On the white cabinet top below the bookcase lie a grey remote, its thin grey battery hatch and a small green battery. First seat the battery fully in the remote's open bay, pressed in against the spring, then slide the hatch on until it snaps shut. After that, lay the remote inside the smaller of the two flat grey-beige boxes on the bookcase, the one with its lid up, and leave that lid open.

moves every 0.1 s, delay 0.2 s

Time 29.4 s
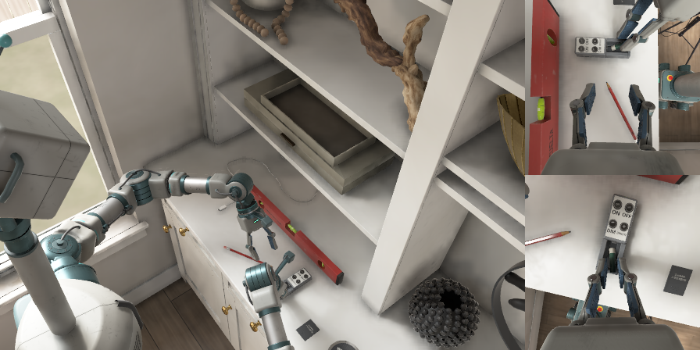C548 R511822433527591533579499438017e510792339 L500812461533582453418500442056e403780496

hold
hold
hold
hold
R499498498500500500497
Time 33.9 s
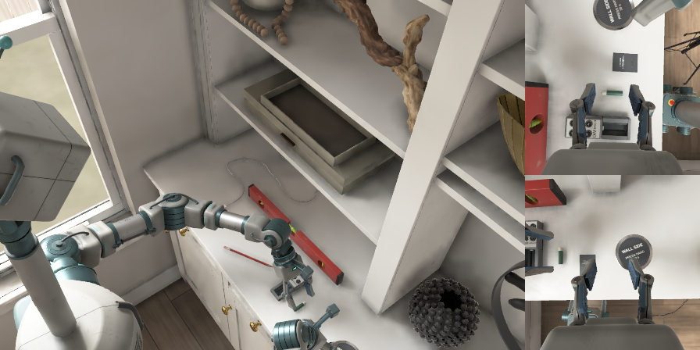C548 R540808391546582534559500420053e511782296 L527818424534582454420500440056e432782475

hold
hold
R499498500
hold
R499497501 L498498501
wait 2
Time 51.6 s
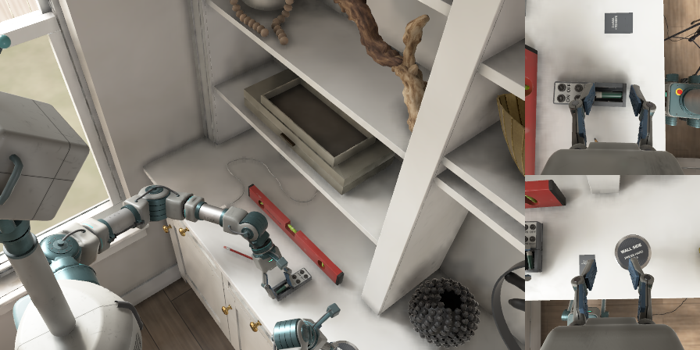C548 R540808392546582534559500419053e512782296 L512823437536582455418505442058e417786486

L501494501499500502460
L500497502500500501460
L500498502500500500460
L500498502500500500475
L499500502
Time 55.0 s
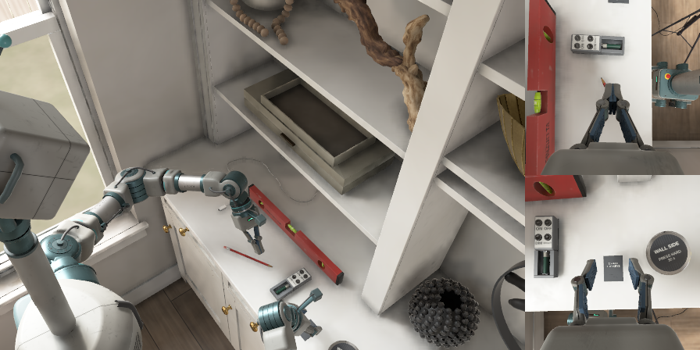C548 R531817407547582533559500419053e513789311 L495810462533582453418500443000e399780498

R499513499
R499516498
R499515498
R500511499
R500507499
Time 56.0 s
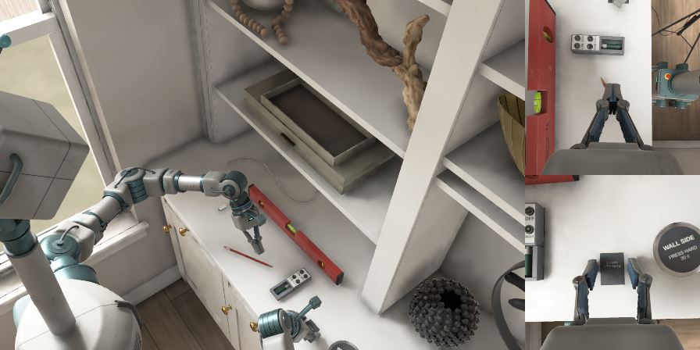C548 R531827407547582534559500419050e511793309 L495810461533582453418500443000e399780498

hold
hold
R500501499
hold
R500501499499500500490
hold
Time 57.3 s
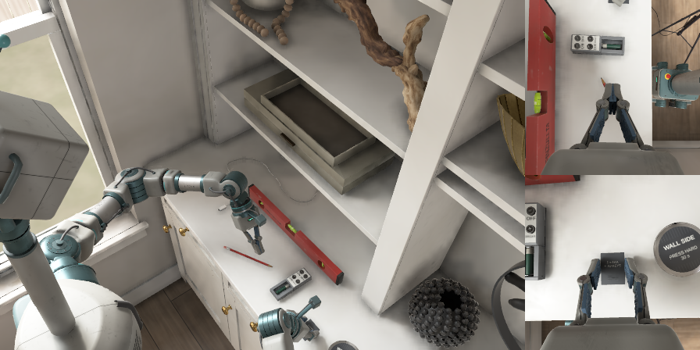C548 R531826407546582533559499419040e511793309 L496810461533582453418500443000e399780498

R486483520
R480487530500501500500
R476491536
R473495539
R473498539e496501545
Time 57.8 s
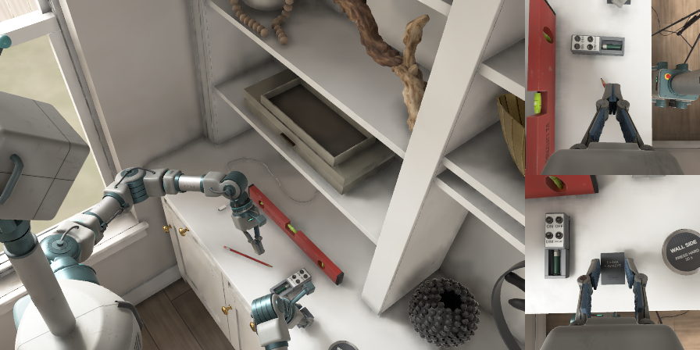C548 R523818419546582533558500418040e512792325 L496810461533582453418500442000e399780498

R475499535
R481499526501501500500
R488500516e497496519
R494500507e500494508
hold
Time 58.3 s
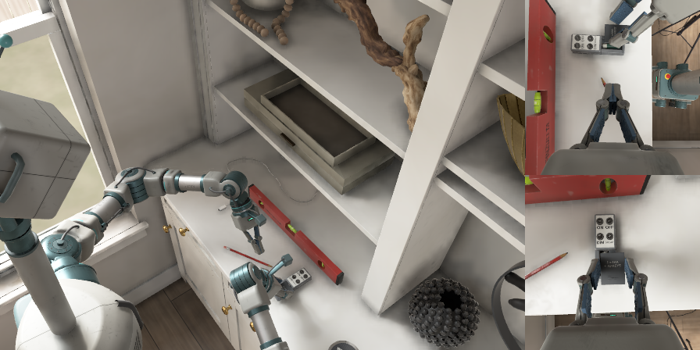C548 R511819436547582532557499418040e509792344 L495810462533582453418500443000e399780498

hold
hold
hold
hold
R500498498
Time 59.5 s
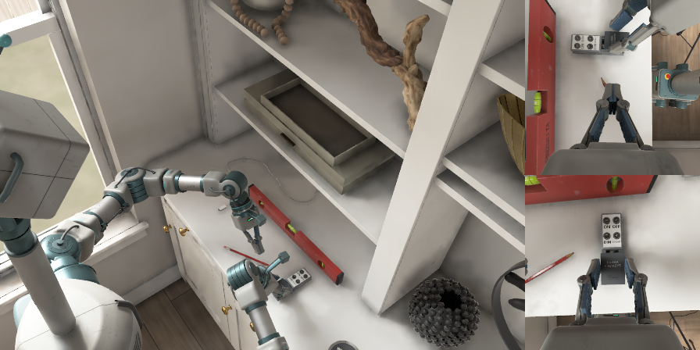C548 R511819436547582533557500418040e509792344 L495810462533582453418500443000e399780498

R500506499500501500500
R501504500
R502501501
R503499501
R504498502
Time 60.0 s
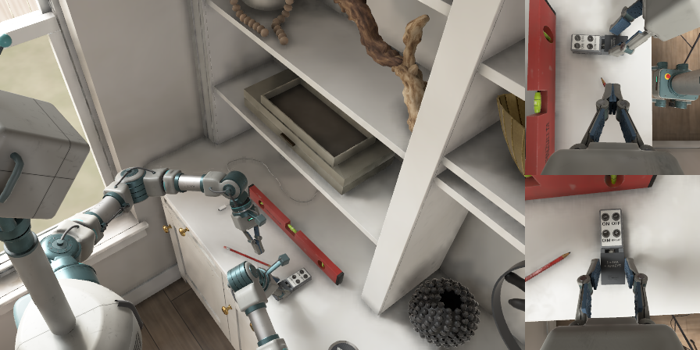C548 R512823436547582532556500417040e509793344 L495810462533582453418500443000e399780498

R503498501
R502498500
R501500500
R501502499
R500505499
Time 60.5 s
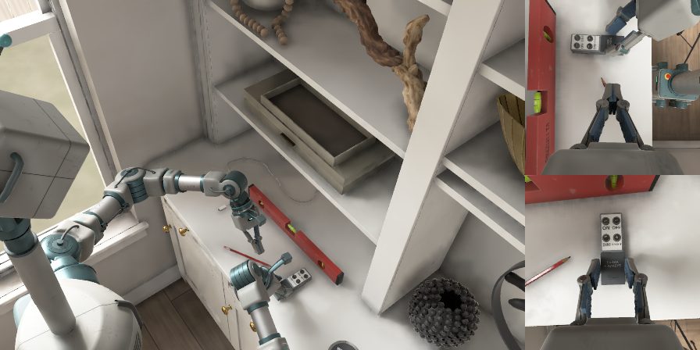C548 R513822438547582532556500417040e509793344 L495810462533582453418500443000e399780498

R500506499
R500506499
hold
R500503499
R500501498
R498499498
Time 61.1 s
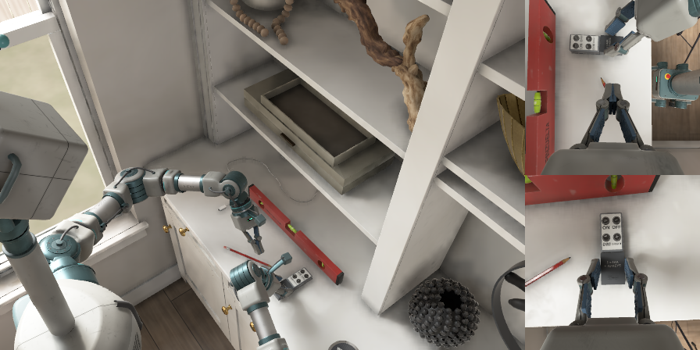C548 R513823438547582532556500417040e509793344 L495810461533582453418500443000e399780498

R497497497
R496496496
R497496496
hold
hold
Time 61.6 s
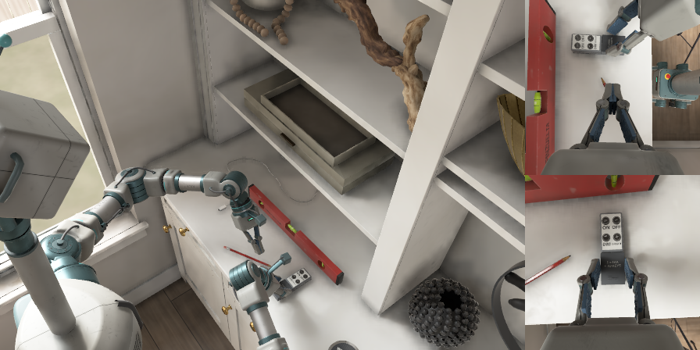C548 R512822437547582532556500417040e509793344 L495810462533582453418500443000e399780498

hold
R499499499
R499500498500500499515
hold
hold
hold
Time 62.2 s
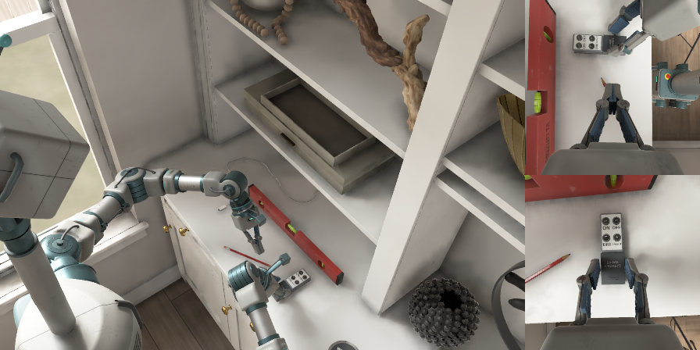C548 R512822437548582532556499417054e509793344 L495810462533582453418500443000e399780498

R500499499
R500500499503500497500
R499502499505500492500
R499504498507500489500
R499504498509500487500e501503491
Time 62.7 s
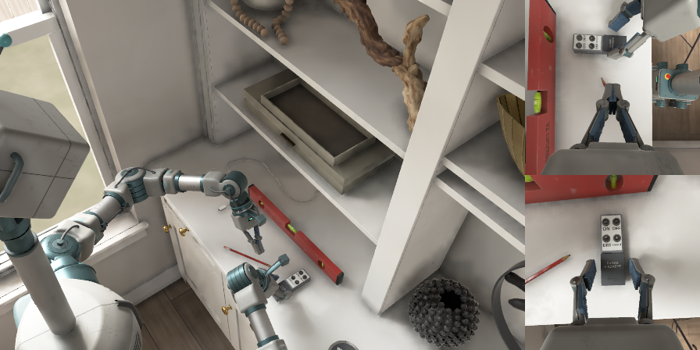C548 R512823437554576536556499417055e509794343 L495810462533582453418500443000e399780498

R499503498508500488500e505493494
R499502498506500491500e509482499
R500501498504500495500
Re502493500
hold
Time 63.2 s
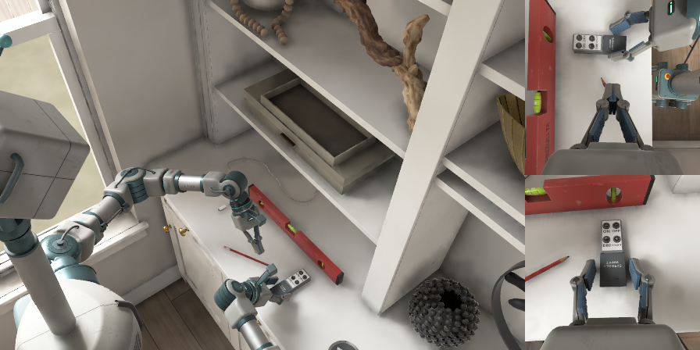C548 R512825436565562544556500417055e511791340 L495810462533582453418500443000e399780498

R500498499500500500478
R499499499
hold
hold
hold
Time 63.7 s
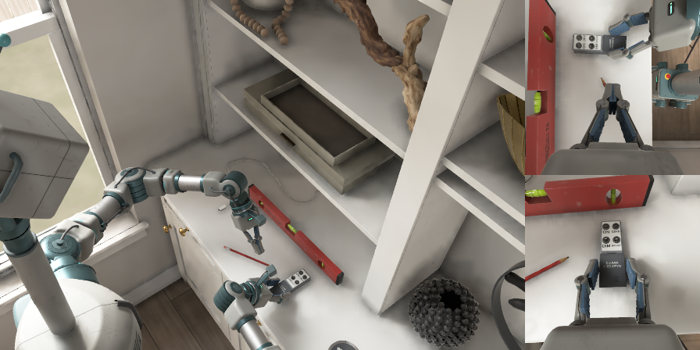C548 R512825436565562544556500417041e511789340 L495810462533582453418500443000e399780498

hold
hold
R500498499500500500490
hold
hold
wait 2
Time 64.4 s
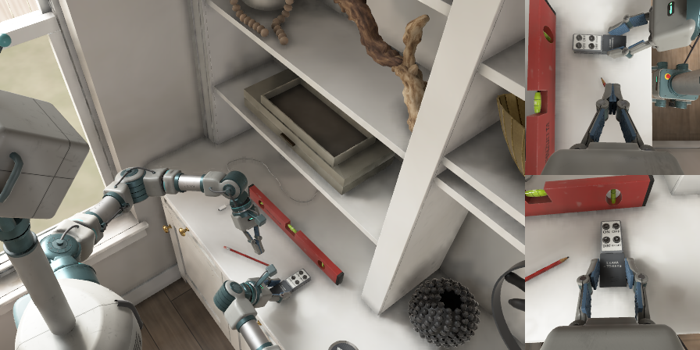C548 R512825437565562544556500417041e511789340 L495810462533582453418500443000e399780498

hold
R499496498 L500496499
R499491498e500493499 L500490499e502495498
R500483499e498485499 L499483498e502488497
R500476499e497480499 L499477498e502482496
R499473498e498478499 L499473498e502480496
R499473498e498478499 L500473498e503480497
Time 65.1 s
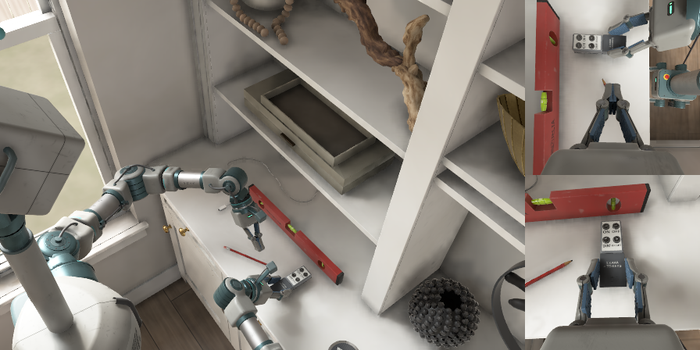C548 R512818437565562544556500417041e511784340 L495804462533582453418500443000e399774497

R500477499e498480499 L500477499e502481497
R500480499e498481499 L500479499e502482497
R499480499e498481499 L499480499e502483497
R499478499e498480499 L499479499e502482497
R500478499e498480499 L500479498e502481497
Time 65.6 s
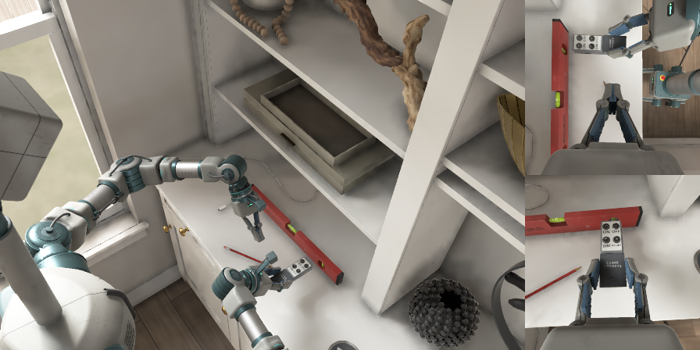C548 R512806436565562544556500417041e510772339 L495791462533582453418500443000e399763496

R500479498e499480499 L500478498e502481497
R499480498e499481499 L499479499e502482497
R499483498e498482499 L499483499e501484497
R500489499e498487500 L500490498e502489497
L500496498
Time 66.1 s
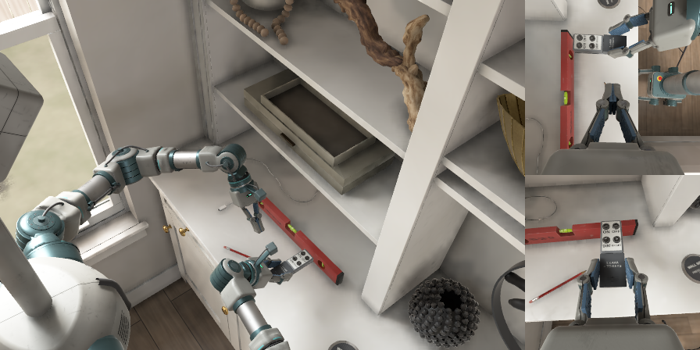C548 R512796436565562544556500417041e509761339 L495781462533582453418500442000e399753495

hold
hold
hold
hold
R499491501501497500500 L496500499500497500500
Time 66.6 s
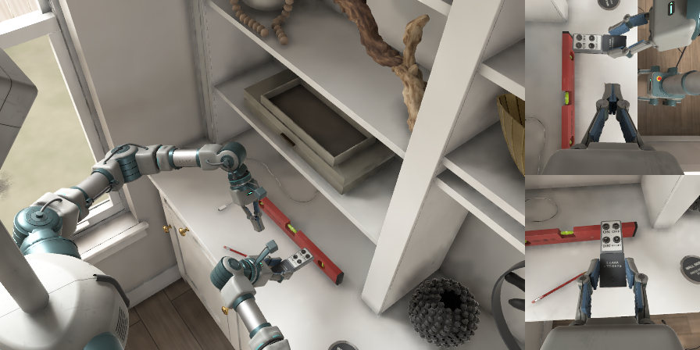C548 R512795436565562544556500417041e508760339 L495780462533582453418500443000e399752495

R498482504501494499500 L493503500500494500500
R497470507501490499500 L488507502500490500500
R497461510502487499500 L484510504500486500500
R495455511503484499500 L481511506500484500500
R494452511503483499500e509473491 L479512506500483500500
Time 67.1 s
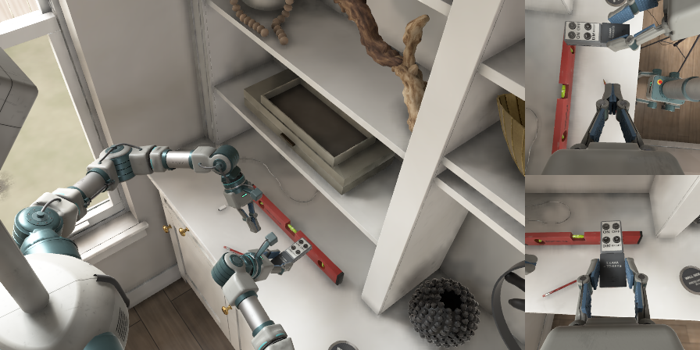C548 R511781441557560556570500428041e511754337 L490785463541582460430500429000e391754497

R493452510503483499500e508472492 L478512507500483500500
R492452508503483498500e506474493 L478512508500483500500
R490452507504483498500e505475492 L477513508500483500500
R490451506504484499500 L475513508500483500500
R489451504503483499500 L474513509500483500500
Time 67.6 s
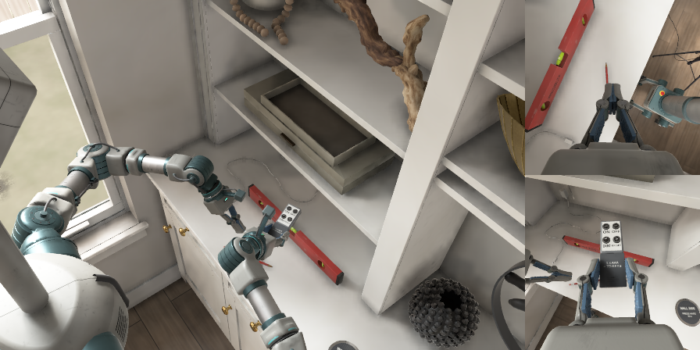C548 R507758446540555573588501452041e515739333 L479792468551582474454500411000e373755500

R488452503503483499500 L473513510500483501500
R488454502503484499500 L472513510500483501500
R489457500503486499500 L472513511501483500500
R491467499502489499500e501484495 L471512511501484500500
R494478498502492499500e500488497 L473510509500485500500
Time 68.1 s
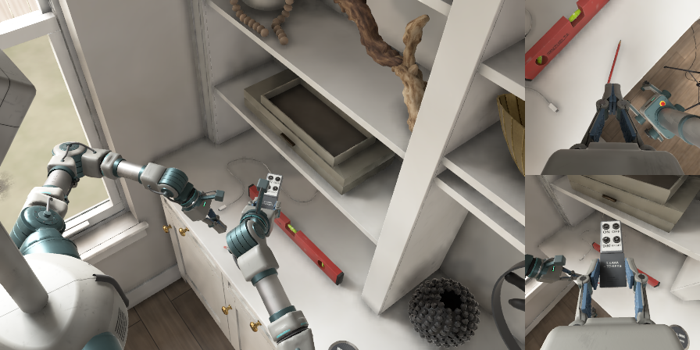C548 R499732448515551585598500482041e516727329 L462801475557582494489500401000e355753499

R497489498 L479508507500488500500
L487504504500493501500
R500499499 L494501501500497501500
hold
L499499499
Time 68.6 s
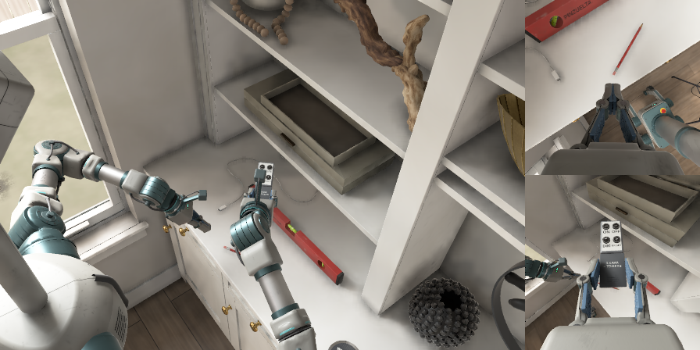C548 R498728448511550586599500487041e516724328 L454804478557582502504500400000e346751498

hold
hold
hold
B502501502
B503501503
R500499499 B504501504
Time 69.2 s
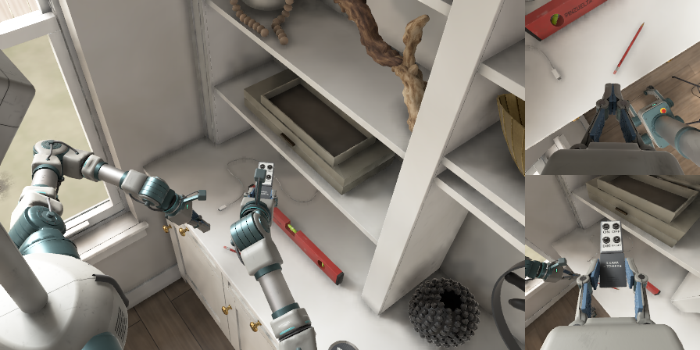C548 R498728448511550586599500488041e517724329 L454804478557582503505500400000e346751498

B505501505
B506502506
B507502507
B508503507
B508503508
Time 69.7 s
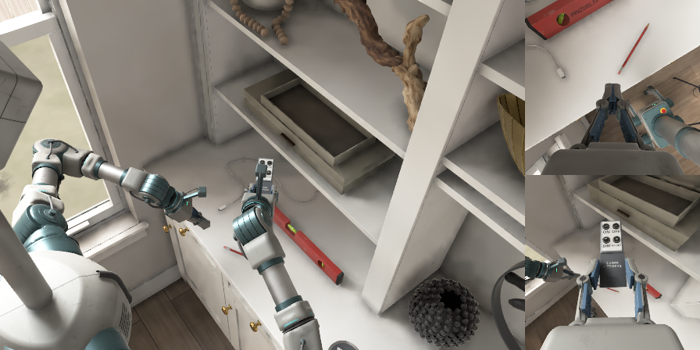C548 R499728453509550586599500490041e520724333 L453804482557582504507500400000e345751500

B509503509
B510503510
L500498498 B510503510
B509503510
B510503510
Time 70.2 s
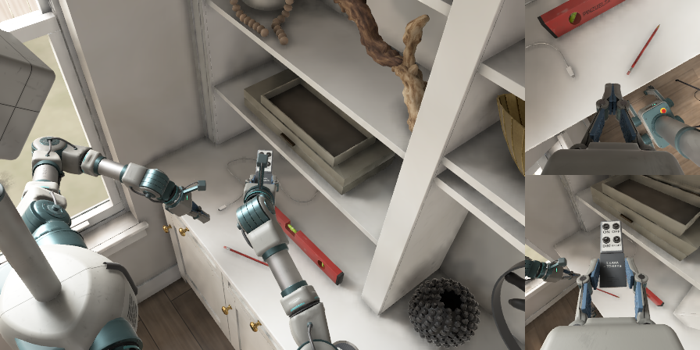C548 R499728461506550587600500493041e524724342 L453804488557582506510500401000e344751502

B510503509
B509503509
B509503509
B509503509
B508502508
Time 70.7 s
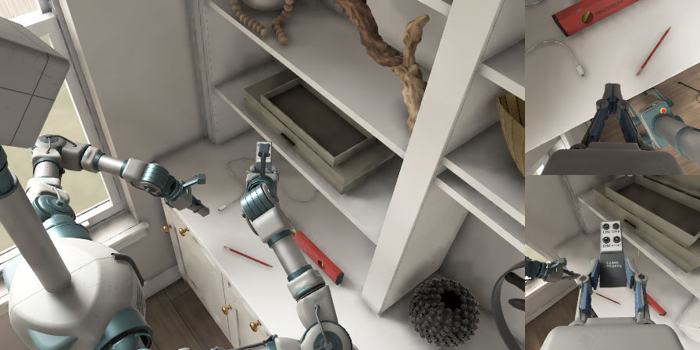C548 R499728469503550587600500497041e528724351 L452804495557582508514500401000e343751504

B507502507
B506502506
B505502505
B505501504
B504501504
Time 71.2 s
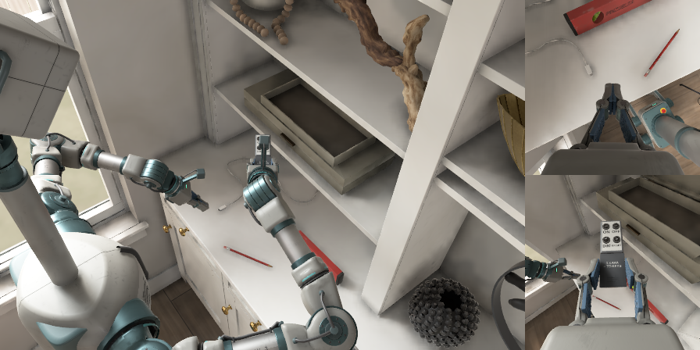C548 R499728474501550587600500499041e531724357 L451804498557582509516500401000e342751506

hold
hold
B501500501
B502501502
B504501504
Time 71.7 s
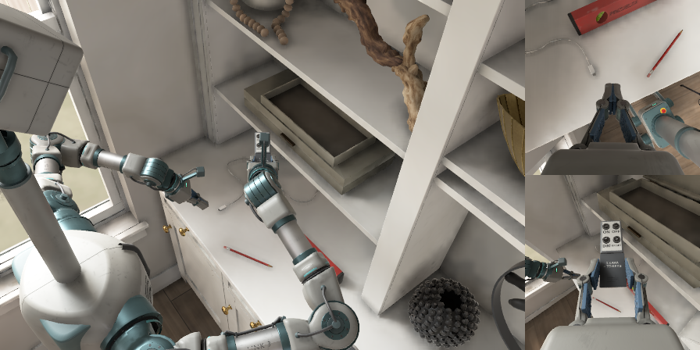C548 R498728476500550587600500500041e532724359 L451804500557582510517500401000e341751506

B506502506
B507502507
B508503508
B509503509
B509503509
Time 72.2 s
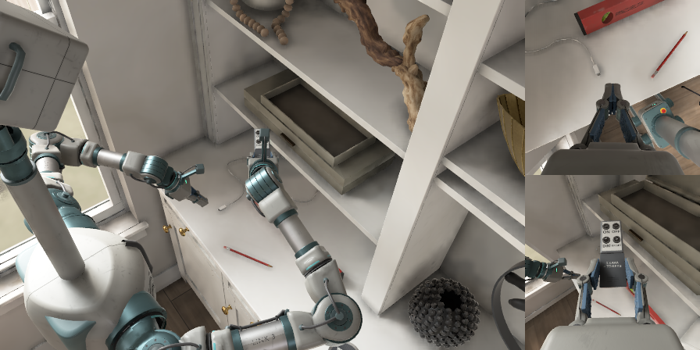C548 R498728481498550587600500502041e534724365 L450804504556582511519500402000e340751508

B509503509
B509503509
B509502508
B507502507
B506502506
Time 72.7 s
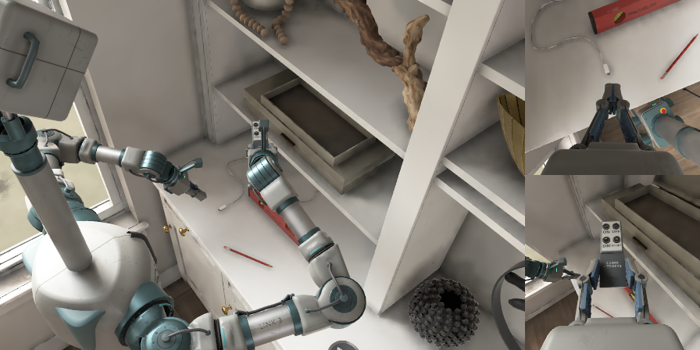C548 R497728489495550587600500506041e538724374 L448804510556582513523500403000e339751510

B504502504
B503501503
hold
hold
hold
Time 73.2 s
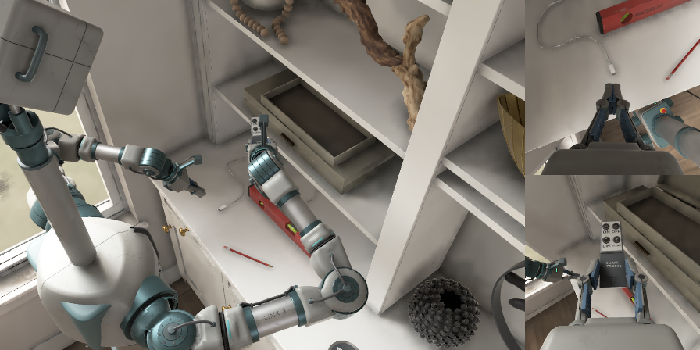C548 R497728492494550587600500507041e539724378 L448804512556582514524500403000e338751511

hold
hold
hold
R506498504
R514498511501500500500
R524497519502501501500
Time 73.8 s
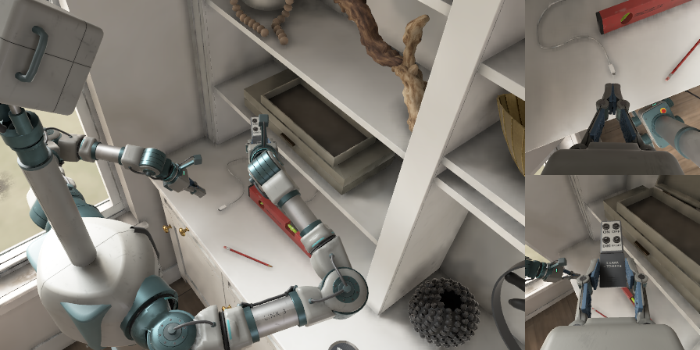C548 R498728493494550587600499507041e539724378 L448804512556582514524500403000e338751511

R533496526503501500500
R539495529504500500500
R542495530504501500500
R543495530504501500500
R543495530504501500500
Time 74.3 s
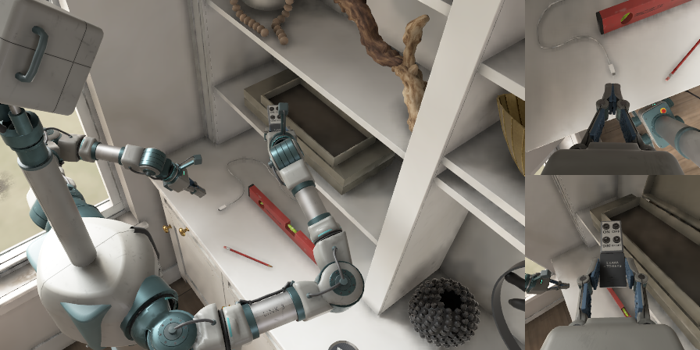C548 R514727506494547588600500507041e536726385 L448804512556582514524500403000e338751511

R542494529504501500500
R538494527504501499500
R529495519503501499500
R518496511
R508496504
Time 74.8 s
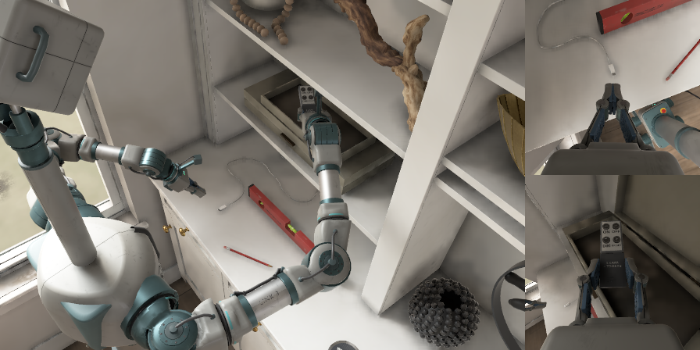C548 R535725523493542591600500507041e530727398 L448804512556582514524500403000e338751511

R502497499
R500498497501500500500
R500498497501500500500
hold
hold
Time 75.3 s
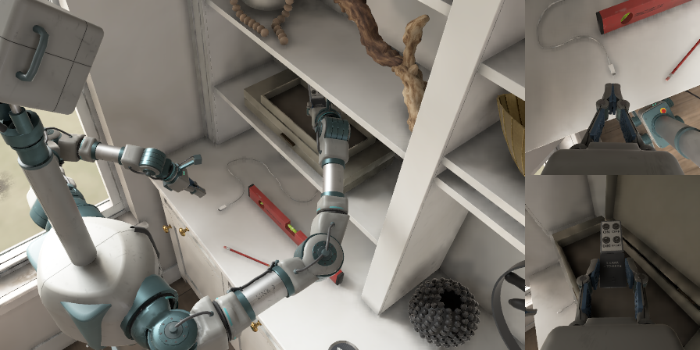C548 R539725526494541591600500507041e529727400 L448804512556582514524500403000e338751511

R499501497498500500500
R499505495495500500500
R499509492491500500500
R500513490487500499500
R500515490487500499500
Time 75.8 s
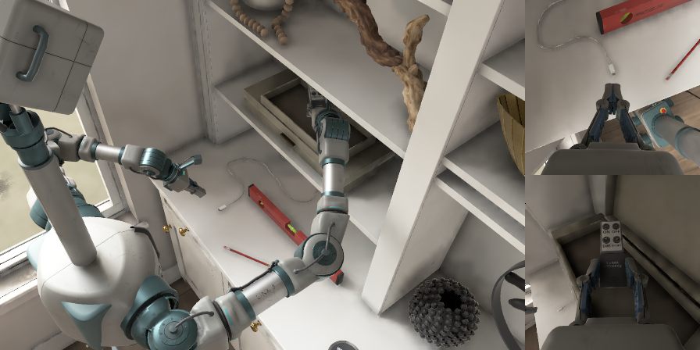C548 R539728524494548588600500506041e528725401 L448804512556582514524500403000e338751511

R499515492490500499500
R499512494494500500500
R499509496497500500500
R500506497
R500503498
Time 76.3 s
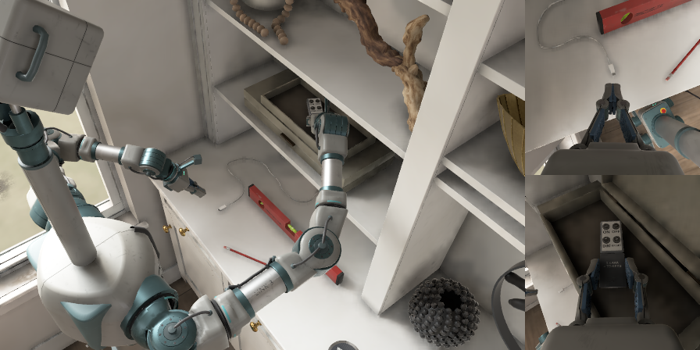C548 R539735522495561579600500506041e527724402 L448804512556582514524500403000e338751511

hold
hold
R500501498
hold
R500501498500500501515
hold
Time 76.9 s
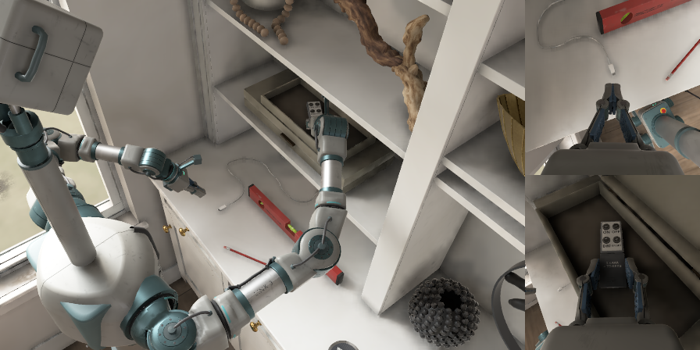C548 R539736522495561579600499507041e527724402 L448804512556582514524500403000e338751511

R500500498500500500500
hold
R499497498
R499494498
R499490498
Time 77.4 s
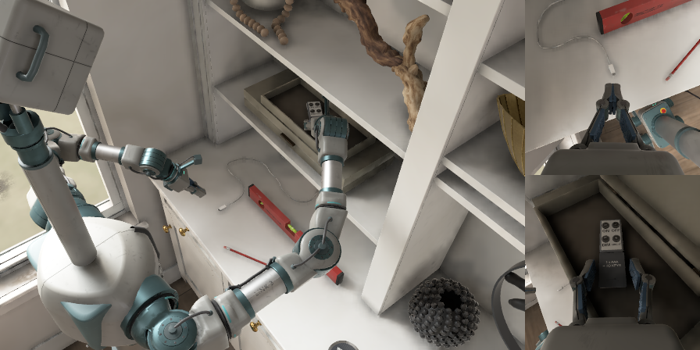C548 R539737522495561579600500507056e527724402 L448804512556582514524500403000e338751511

R499485499502500500500
R499481499505500500500
R497482499509500501500
R493484498512500501500
R484487493511500501500
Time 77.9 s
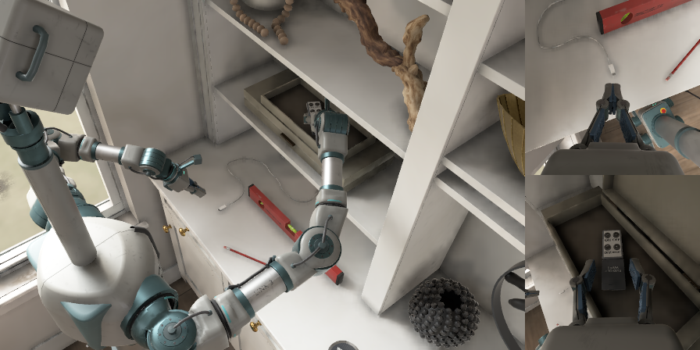C548 R538729522495554584600500507056e528723401 L448804512556582514524500403000e338751511

R475490486509500500500
R467495478505500500500e513501474
R462498472e511498476 Le501503500
R460500469499499501500
R461501470497499501500
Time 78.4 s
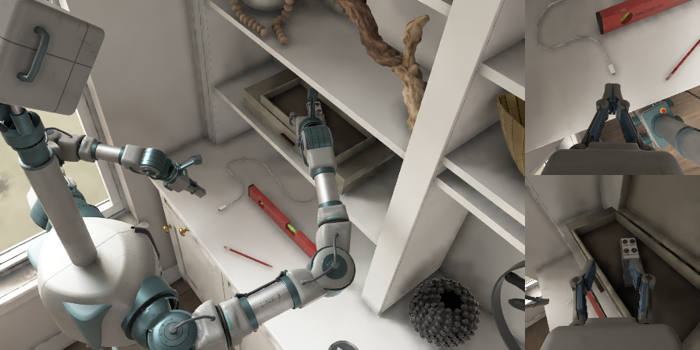C548 R524726514495544590600499506056e535725388 L448804512556582514524500403000e338751511

R464503471496500500500
R467502473497500500500
R474501479498499500500
R483500486498499500500
R492500493
